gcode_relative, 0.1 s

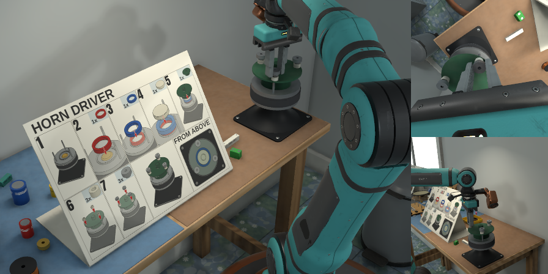R 338 -146 180, 0 0 -100, 15 99 0, 23. Base. Camera -501 712 818, 65 -50 -58, -61 -79 0

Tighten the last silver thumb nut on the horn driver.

G91 G1 X0.3 Y-0.3 Z-0.2 A-0.4 B0.3 C-12.0 S12.2
